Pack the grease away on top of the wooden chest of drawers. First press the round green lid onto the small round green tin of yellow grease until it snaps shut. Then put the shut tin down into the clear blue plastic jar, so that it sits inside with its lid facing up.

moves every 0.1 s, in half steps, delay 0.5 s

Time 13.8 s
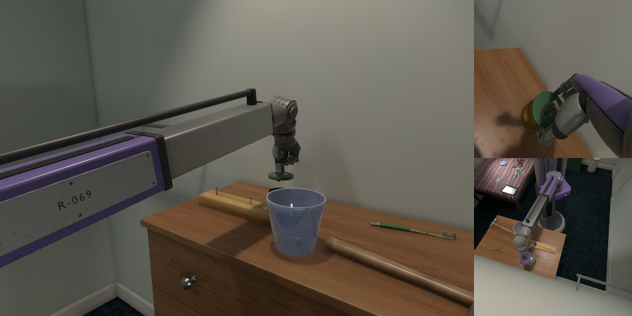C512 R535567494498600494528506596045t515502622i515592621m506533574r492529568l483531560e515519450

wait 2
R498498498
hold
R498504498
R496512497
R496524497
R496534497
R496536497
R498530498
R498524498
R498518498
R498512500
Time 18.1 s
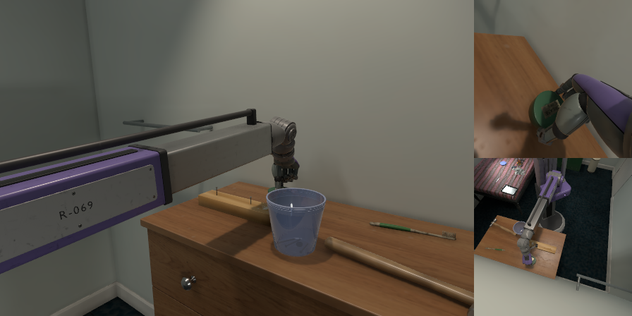C512 R534582494498600495528505596044t514503622i515591622m507533572r492529566l483531558e515532450

R502498498t503533495i503466499
R502482498t503529496i503470500
R500464498t502527497i502473501
R498436498t501525497i502475501
R498414500t501523498i501476501
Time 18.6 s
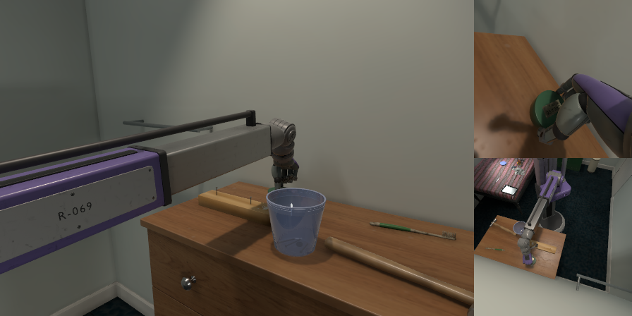C512 R534582494499600496527504596043t514504622i514592622m507533571r492529564l483531557e515533449

R498394498500502500500t501520498i501480501
R499384496498502500500
R498384479496506501500i501481501
R499394459493508503500
R498418429493510505500
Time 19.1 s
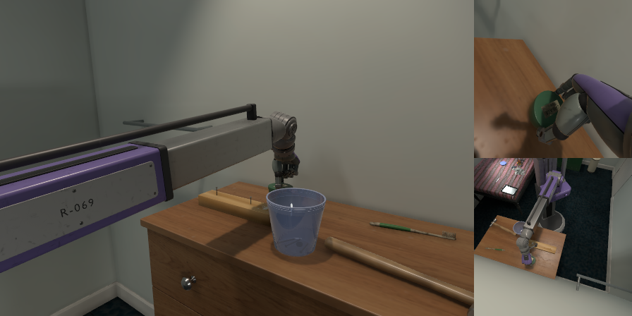C512 R534578494498600495528505596044t515503623i515592622m507533570r492529564l483531557e515526449

R499444404491510505500
R497470388491512505500
R498488382489514504500
R497498380489514504500
R496500382489514506500
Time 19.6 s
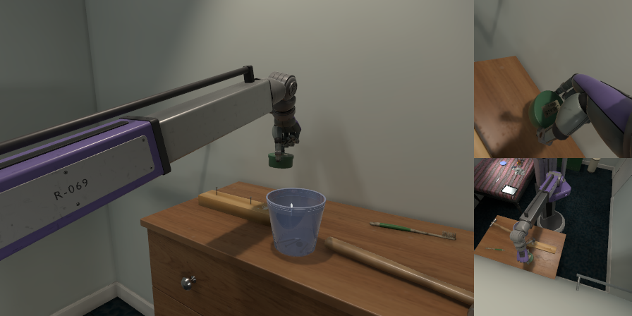C512 R534550490497600493531508595044t515503622i515592622m507533570r492529564l483531557e514503447

R497498380487512506500
R499498380487512504500
R498500382489512504500
R499500388491510505500
R499500400491508503500
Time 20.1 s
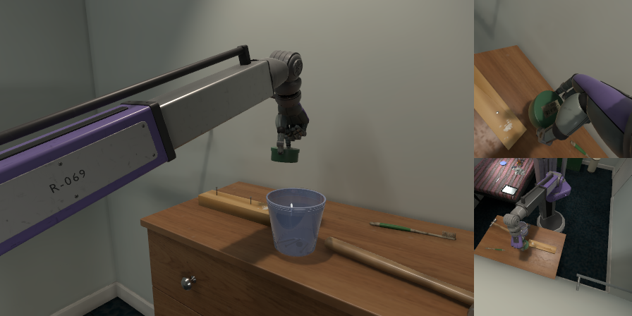C512 R533542464493599486541516590044t515503622i515592622m507533570r492529564l483531557e512496427

R497500414493506503500
R498502433496504501500
R498504445
R498506465
R499506482
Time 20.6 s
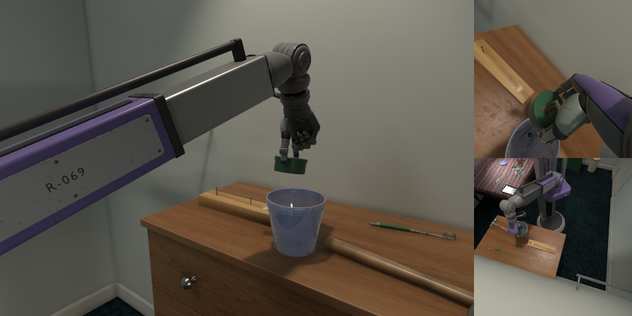C512 R533542435487597479549524584044t515503622i515592622m507533570r492529564l483531557e510495405

R499504492
hold
hold
hold
hold
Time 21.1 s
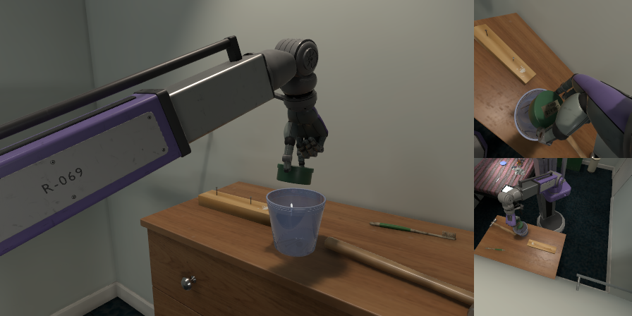C512 R532543419485596477551527581044t515503622i515592622m507533570r492529564l483531557e509496392

hold
hold
R498498502
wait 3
R498510500
R496524501
